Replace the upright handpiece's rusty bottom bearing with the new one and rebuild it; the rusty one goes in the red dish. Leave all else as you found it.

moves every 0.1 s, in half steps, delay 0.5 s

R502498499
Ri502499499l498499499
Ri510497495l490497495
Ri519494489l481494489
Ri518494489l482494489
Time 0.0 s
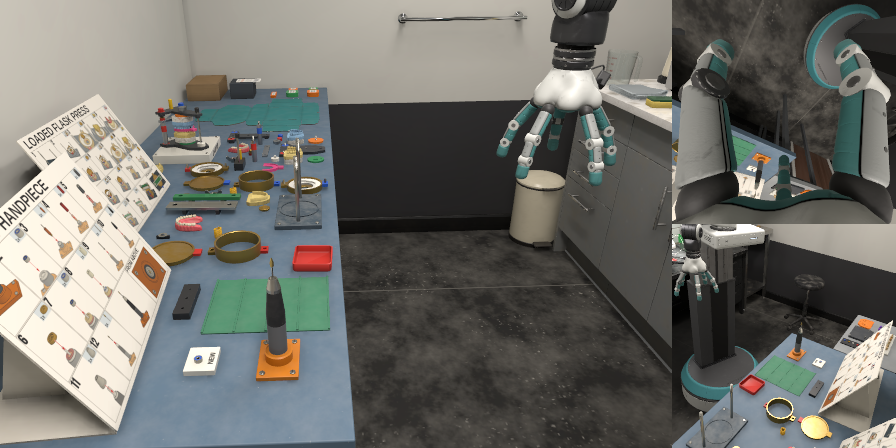C526 R594570460500600500470500405158t500410647i585472647m553573647r447573647l415472647e622427403

Ri516495489l484495489
Ri512496490l488496490
Ri507498494
Ri505499496
Rl498500499
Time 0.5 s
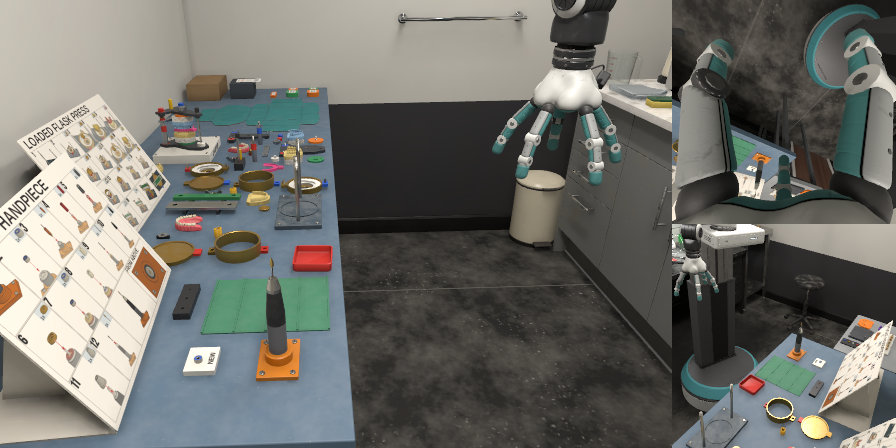C526 R594570460500600500470500405158t500410647i597468641m553573647r447573647l403468641e622427403

hold
hold
Re503504494
hold
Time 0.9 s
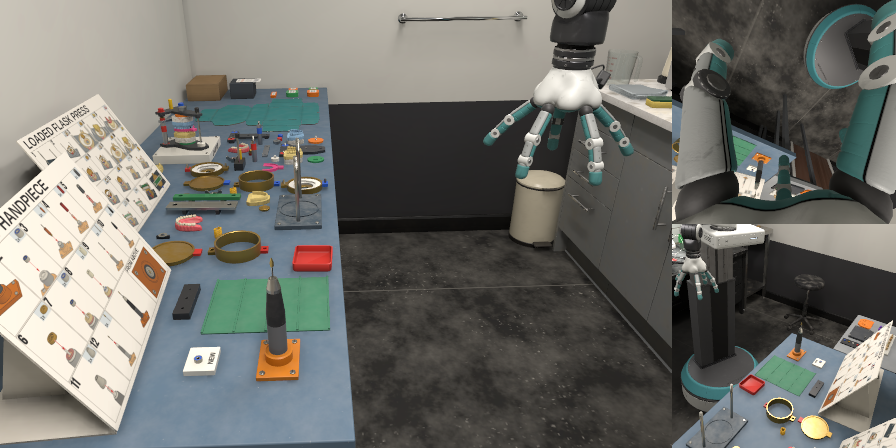C526 R594570460500600500470500405158t500410647i611464630m553573647r447573647l389464630e622427403

Re506510487
R502496499e507512484
Re509514483
Re508514482
Re509518481
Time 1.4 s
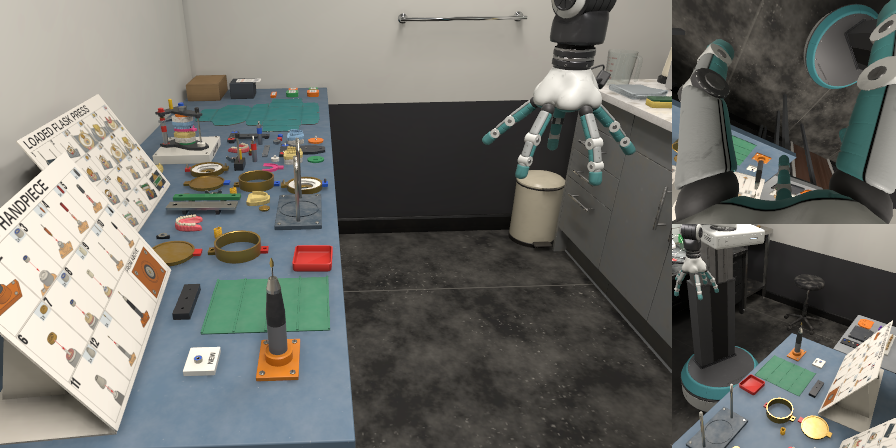C526 R594570460500600500470500405158t500410647i613464629m553573647r447573647l387464629e622428402

Re510520478
Re510522478
Re512526477
Re511528475
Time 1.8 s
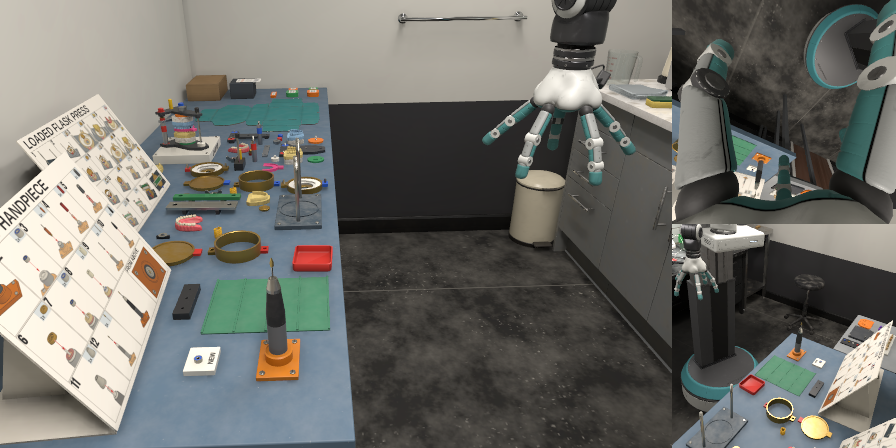C526 R594570460500600500470500405158t500410647i613464629m553573647r447573647l387464629e623430400

Re513530474
Re513530474
Re511532475
Re512532477
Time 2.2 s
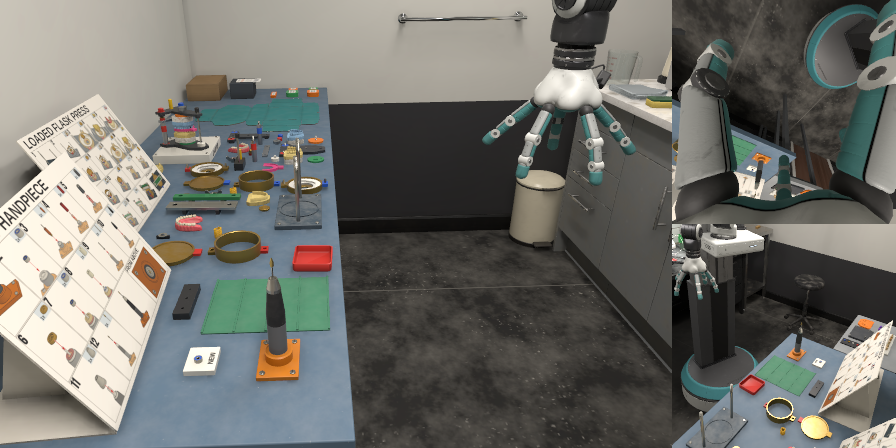C526 R594570460500600500470500405158t500410647i613464629m553573647r447573647l387464629e625435395

Re512532477
Re510534478
Re510534478
Re509534481
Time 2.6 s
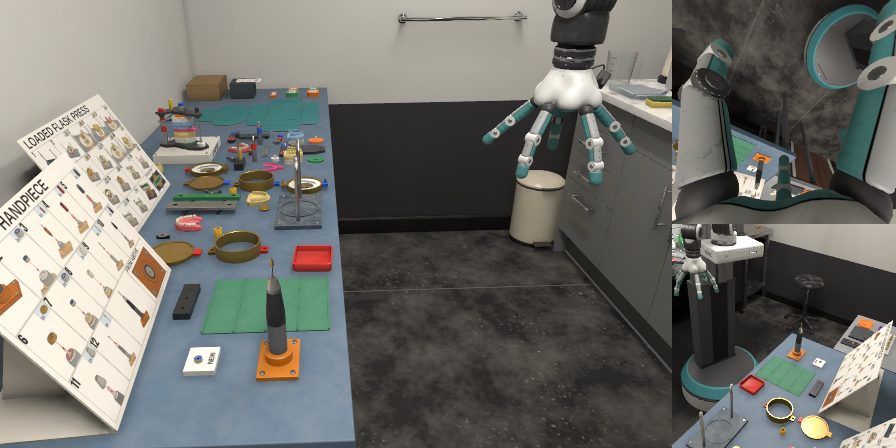C526 R594570460500600500470500405158t500410647i613464629m553573647r447573647l387464629e628441390

Re509534481
Re509536481
Re509538481
Re508538482
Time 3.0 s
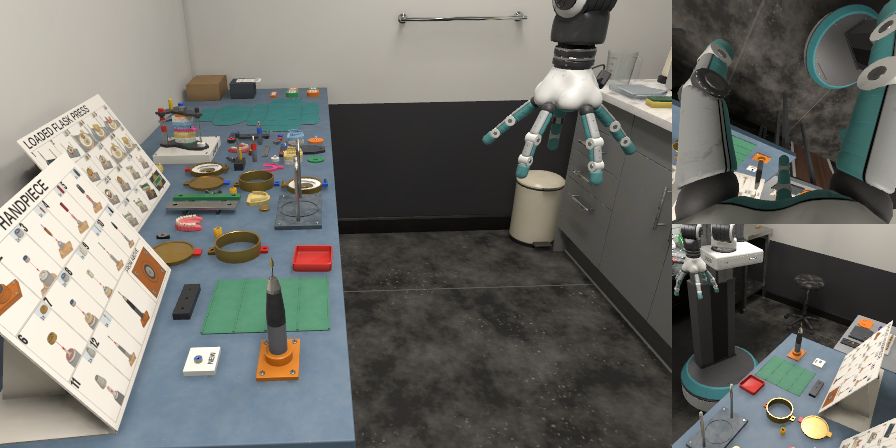C526 R594570460500600500470500405158t500410647i613464629m553573647r447573647l387464629e630448385

Re509538483
Re507538484
Re506534487
Re506528490
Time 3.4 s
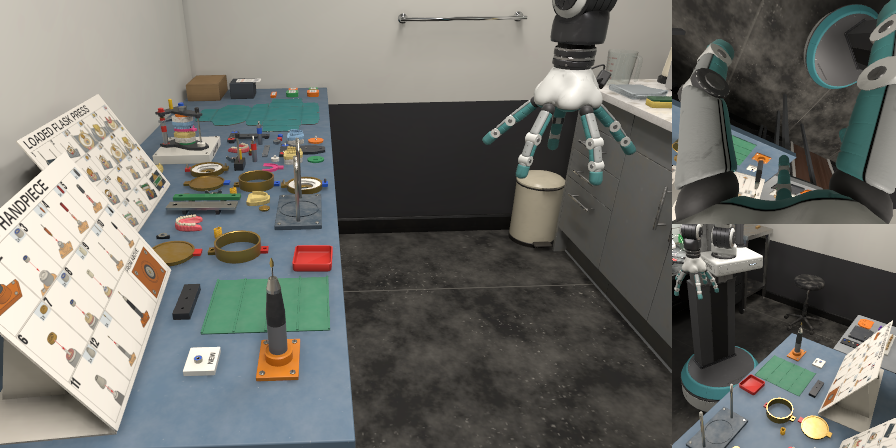C526 R594570460500600500470500405158t500410647i613464629m553573647r447573647l387464629e632455381

Re504524491
R500502500e503520494
Re501516495
hold
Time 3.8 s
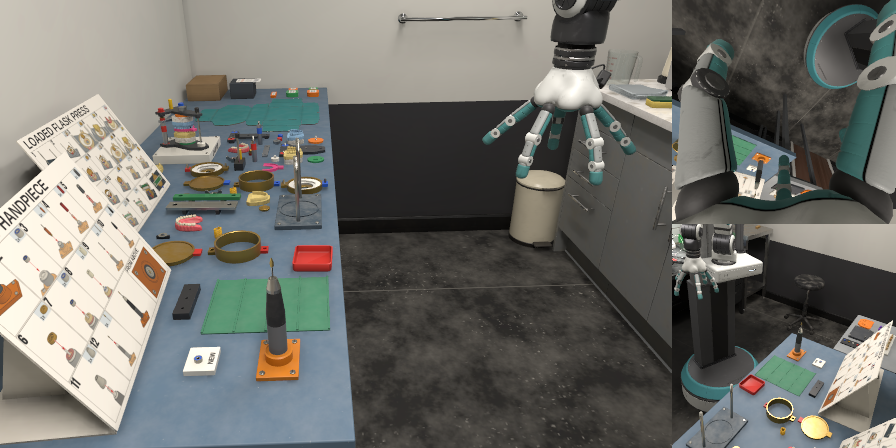C526 R594570460500600500470500405158t500410647i613464629m553573647r447573647l387464629e634464377

R502500499e502510496
hold
hold
hold
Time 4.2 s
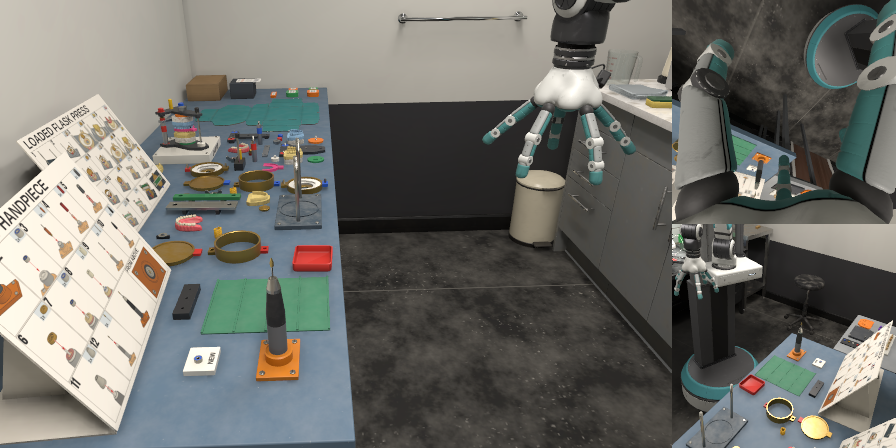C526 R594570460500600500470500405158t500410647i613464629m553573647r447573647l387464629e635469375

hold
B501499501
B505495503
B511489507
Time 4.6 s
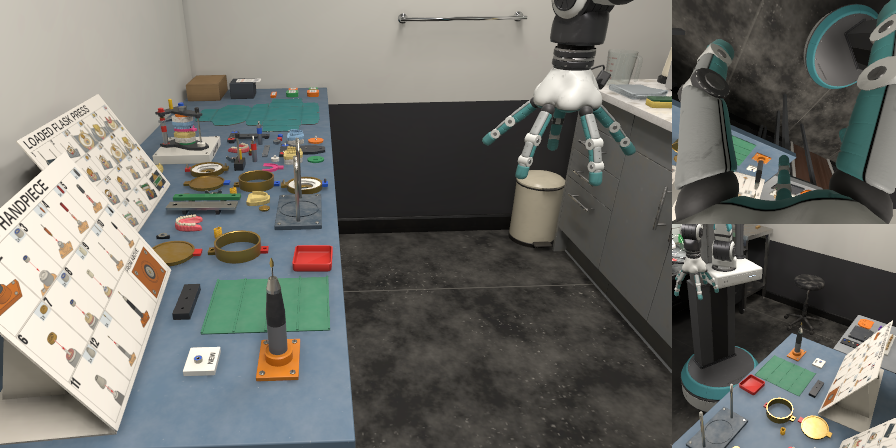C526 R594570460500600500470500405158t500410647i613464629m553573647r447573647l387464629e635471374

B519481512
B526474517
Rl500499500 B533468521
B539464525
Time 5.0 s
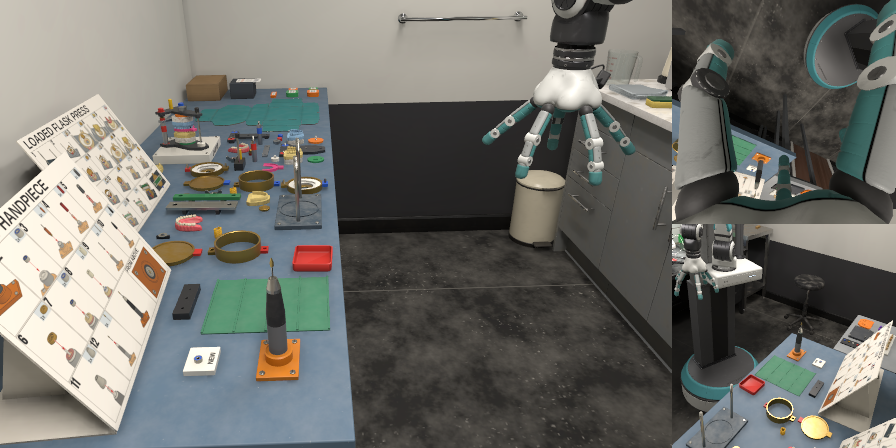C526 R594570460500600500470500405158t500410647i613464629m553573647r447573647l387464629e635471374

B543460528
B546456530
B549454532
B551453533
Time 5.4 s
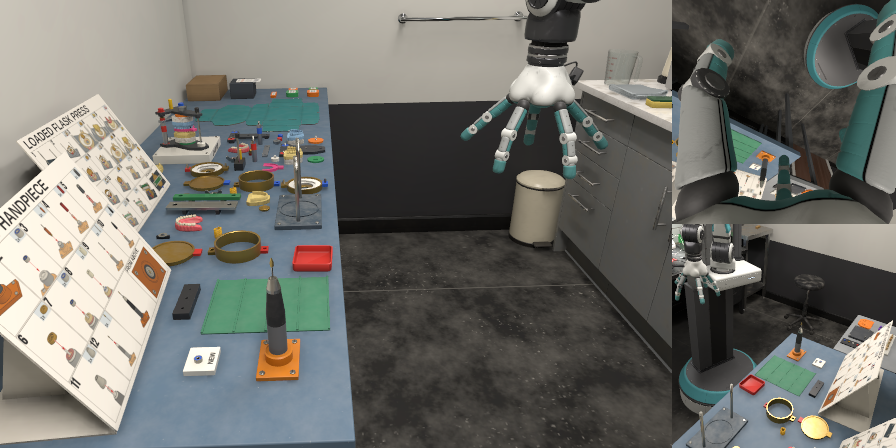C526 R584570468500600500474500404158t500410647i613464629m553573647r447573647l387464629e630471383

B551453533
B549453532
B547455530
B544458528
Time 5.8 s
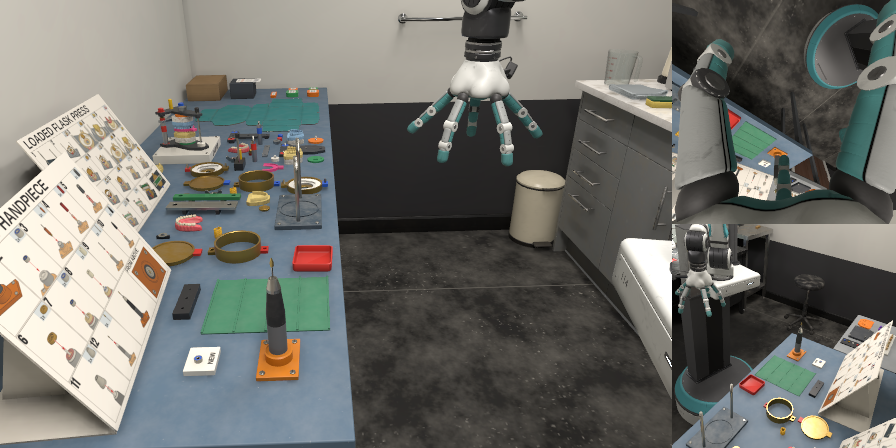C526 R562570484500600500482500402158t500410647i613464629m553573647r447573647l387463629e615471402

B540463526
B534468523
B528473519
B521479514
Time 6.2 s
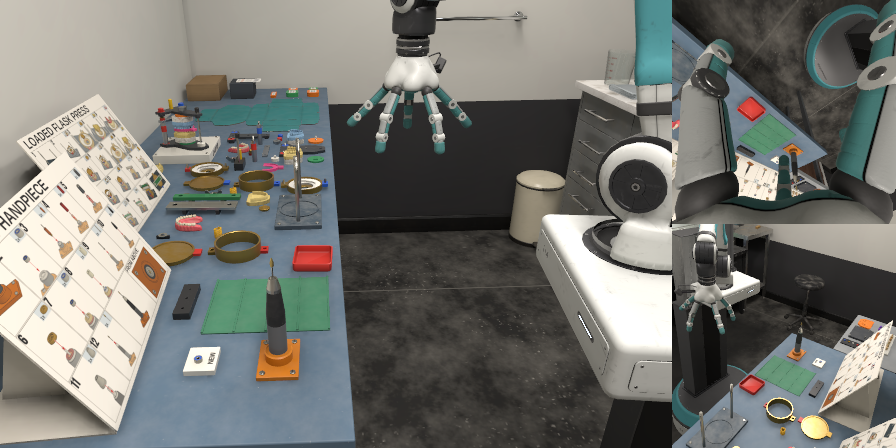C526 R534570500500600500492500400158t500410647i613464629m553573647r447573647l387463629e596471423

B514486509
B507493505
hold
hold
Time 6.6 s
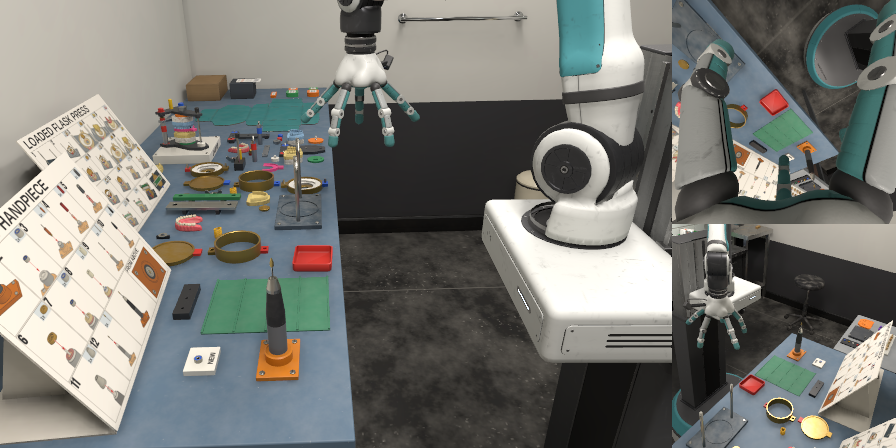C526 R513570510500600500499500400158t500410647i613464629m553573647r447573647l387463629e579471438

hold
hold
R494502478500512500500t500501500
R488504452500522500500t500504500m498497500r502497500
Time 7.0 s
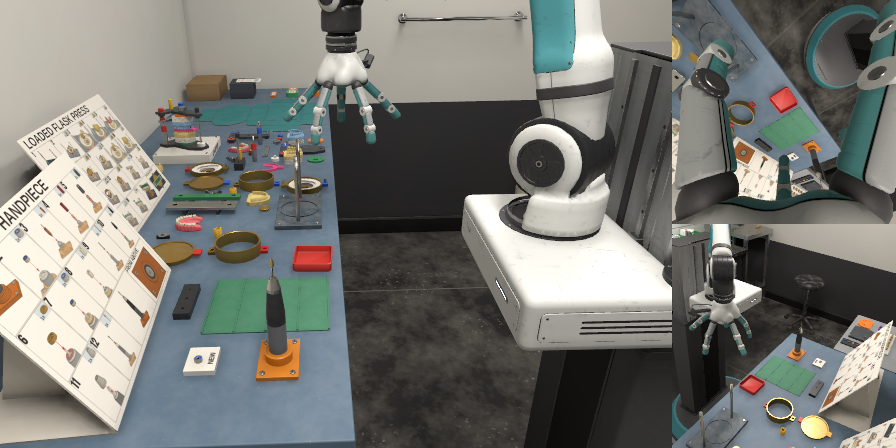C526 R505570513500600500501500400158t500410647i613464629m553573647r447573647l387463629e572471444

R484506433500530500500t500508500m496494500r504494500
R483506427500534500500t500510500m494492500r506492500
R482508425500536500500t500510500m494491500r506491500
R481508423500536500500t500508500m494491500r506491500
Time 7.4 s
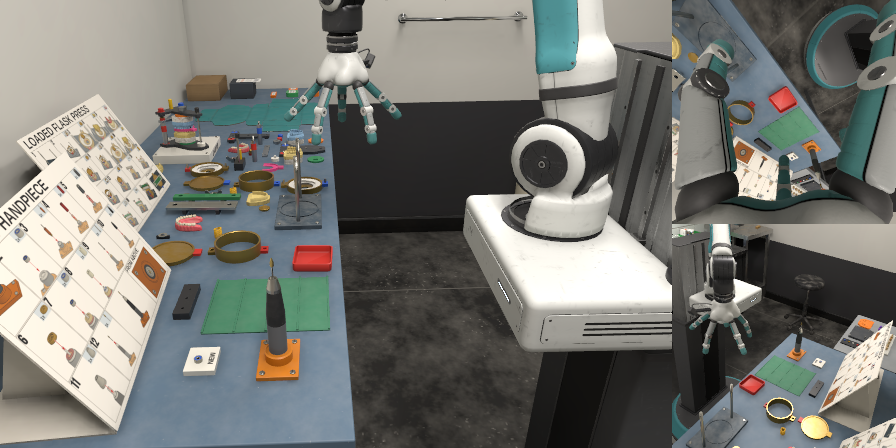C526 R506570512500600500500500400158t500410647i613464629m553573647r447573647l387463629e572471444

R481508423498536501500t500506500m494491500r506491500
R482508425498534501500t500505500m493491500r507491500
R482508425498534501500t500505500m493491500r507491500
R482508425498536501500t500506500m493491500r507491500
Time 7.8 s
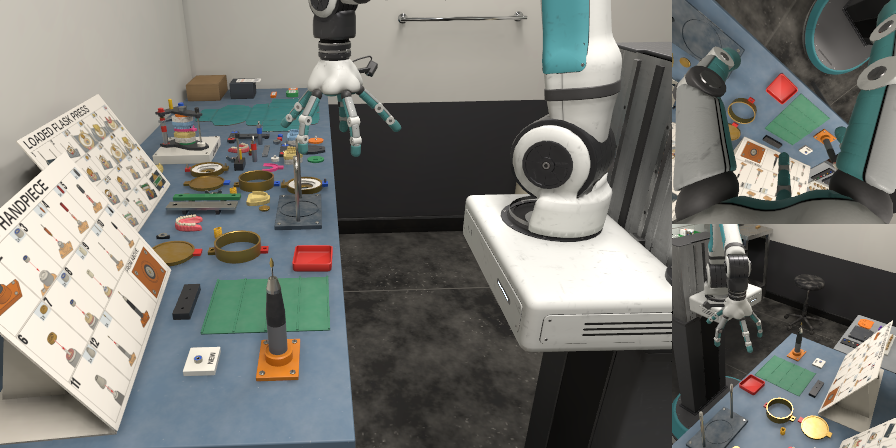C526 R502571498500600500478501403146t500419647i613464629m548566647r452566647l387463629e575470440

R480508426498536501500t500507500m493491500r507491500
R480508426500536500500t500508500m493491500r507491500
R482508425500536500500t500509500m493491500r507491500
R482506425498536501500t500509500m493490500r507491500
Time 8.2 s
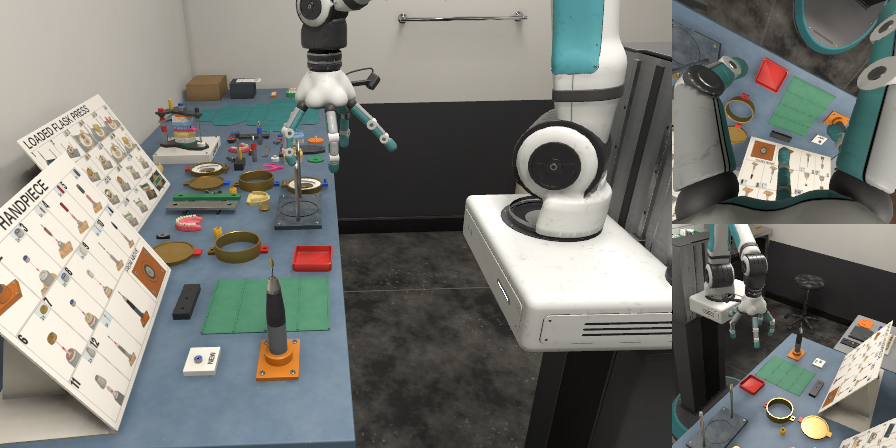C526 R498573482500600501453501412123t500428647i613464629m540555647r460555647l387463629e578470436

R481506428498536501500t500509500m493490497r507490497
R481508428498534501500t500508500m493490493r507490493
R482510425497534499500t500509500m493490489r507490489
R482508425497536499500t500510499m494491488r506491488
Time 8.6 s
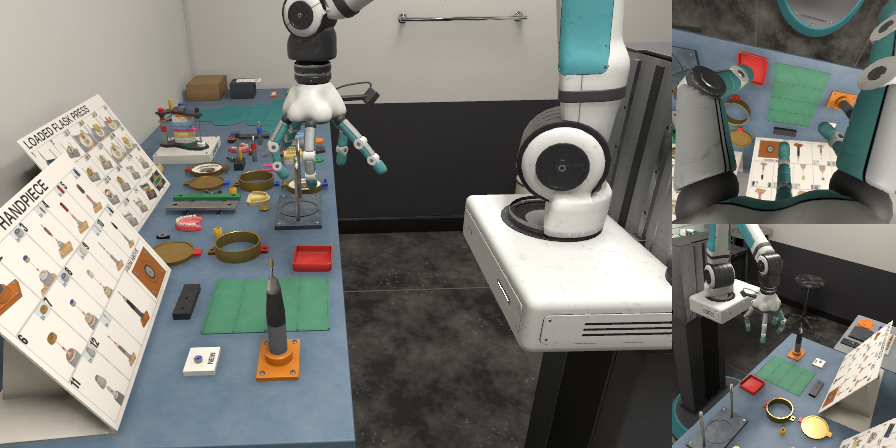C526 R493575465500600501431501427100t500436647i613464629m532545647r468545647l387463629e580469434

R480508426498536501500t500511496m494492492r506492492
R480508426498536501500t500512492m494492496r506492496
R480506426498536501500t500511489m498497499r502497499
R481506428500536500500t500511489m498497499r502497499
